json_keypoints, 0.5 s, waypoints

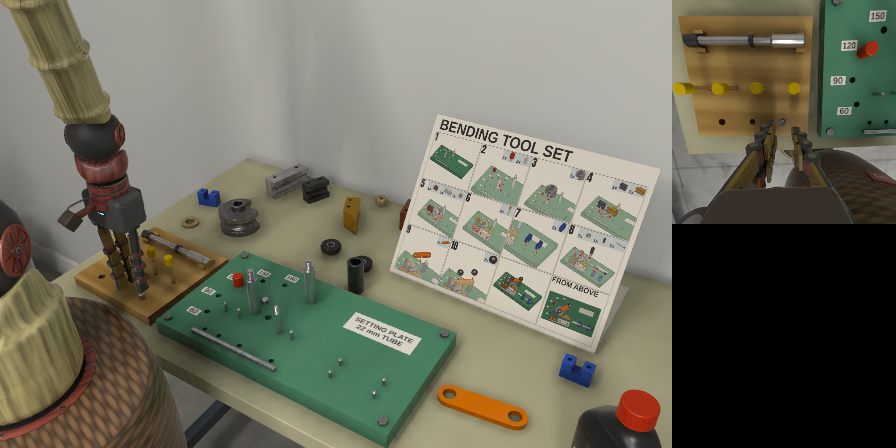R 272 250 73, 0 -1 -100, 29 -96 1, 24. Base. Camera -3 -655 754, 53 65 -55, 76 -65 -3
{"arm": {"points": [271.6, 251.0, 193.3, 265.6, 271.2, 73.1, 278.4, 229.2, 73.4]}, "base": [0.0, 0.0, 0.000]}

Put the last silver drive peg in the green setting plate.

{"arm": {"points": [273.0, 253.4, 162.7, 270.4, 262.3, 42.6, 276.2, 243.1, 42.8]}}
